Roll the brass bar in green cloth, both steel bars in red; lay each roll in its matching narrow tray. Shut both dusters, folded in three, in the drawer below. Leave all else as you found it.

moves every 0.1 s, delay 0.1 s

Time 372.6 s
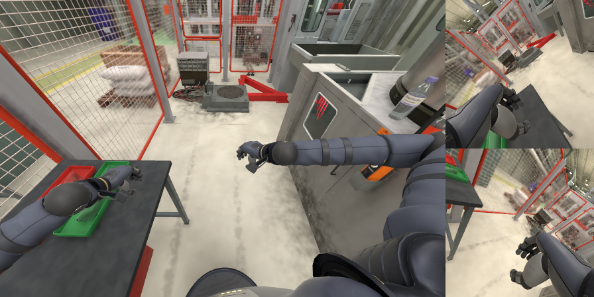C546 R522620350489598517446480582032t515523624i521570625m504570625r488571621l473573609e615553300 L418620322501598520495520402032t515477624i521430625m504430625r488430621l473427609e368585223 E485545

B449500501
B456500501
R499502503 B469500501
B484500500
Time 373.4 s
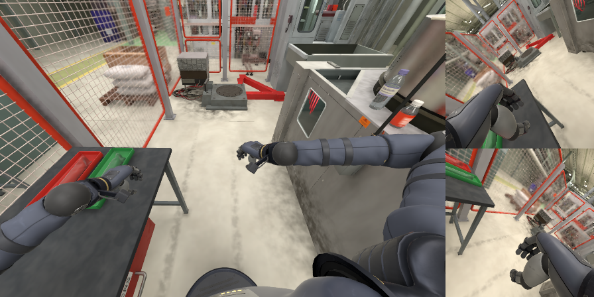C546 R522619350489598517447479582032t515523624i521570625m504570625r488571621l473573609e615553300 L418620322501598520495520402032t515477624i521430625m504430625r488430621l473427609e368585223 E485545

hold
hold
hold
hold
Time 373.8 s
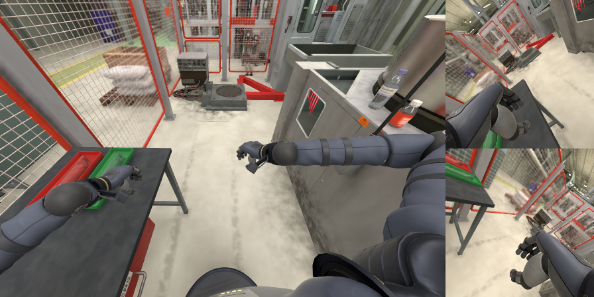C546 R521619350489598518447479582032t515523624i521570625m504570625r488571621l473573609e615554301 L418619322501598520495520402032t515477624i521430625m504430625r488430621l473427609e368586224 E485545

E489500
E466500
E435500
E403500
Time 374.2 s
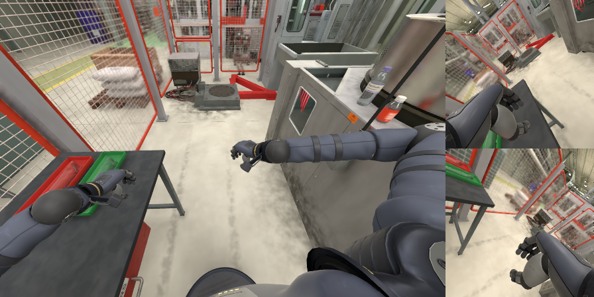C546 R511619352487598517440479577032t515523624i521570625m504570625r488571621l473573609e609554310 L411619315499598520503520402032t515477624i521430625m504430625r488430621l473427609e369586214 E480545

E377500
E362500
E358500
E367500
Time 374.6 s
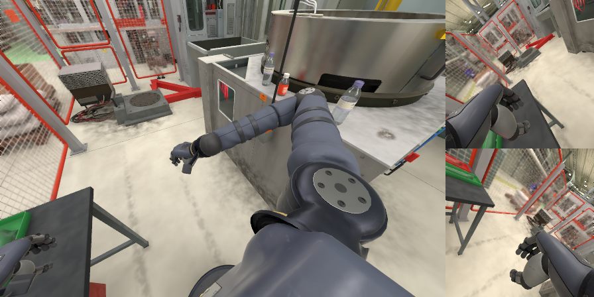C546 R438619336480598506407479529032t515523624i521570625m504570625r488571621l473573609e542554358 L377619249488598516559520422032t515477624i521430625m504430625r488430621l473427609e401586141 E445545

E387500
E418500
E452500
hold
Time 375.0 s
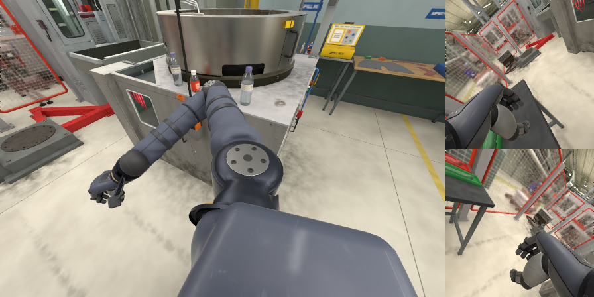C546 R401619305479598498403479490032t515523624i521570625m504570625r488571621l473573609e488554365 L378619200483598510584520450032t515477624i521430625m504430625r488430621l473427609e442586110 E423545

hold
hold
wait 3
B500500501
B499500505
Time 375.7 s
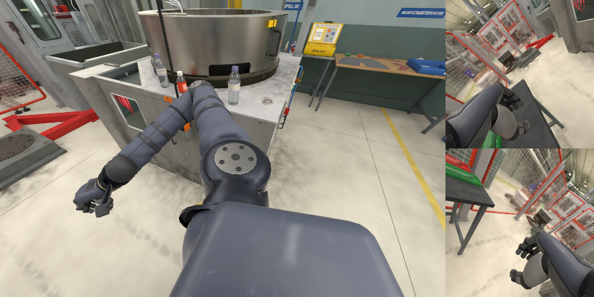C546 R398619300479598497403479486032t515523624i521570625m504570625r488571621l473573609e482554364 L380619194482598509587520454032t515477624i521430625m504430625r488430621l473427609e448586108 E420545

B499500512
B498500520
L500500499 B497500528
B497500535
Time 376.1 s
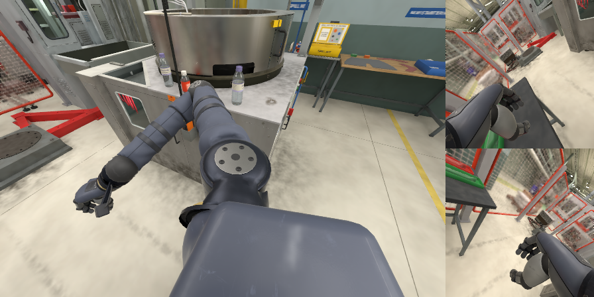C546 R398619300479598497403479486032t515523624i521570625m504570625r488571621l473573609e482554364 L380619194482598509587520454032t515477624i521430625m504430625r488430621l473427609e448586108 E420545

R500500499 B496500542
R499500499 L500500499 B495500549
B495500555
R500499499 B494500561
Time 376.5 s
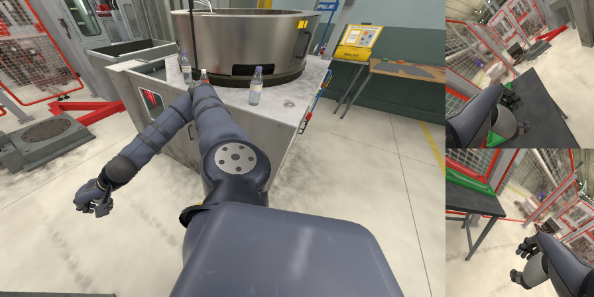C546 R398619300479598497403479486032t515523624i521570625m504570625r488571621l473573609e481554364 L380619194482598509587520454032t515477624i521430625m504430625r488430621l473427609e448585107 E420545

L501500499 B494500565
L501500499 B493500570
B493499574
B493499577
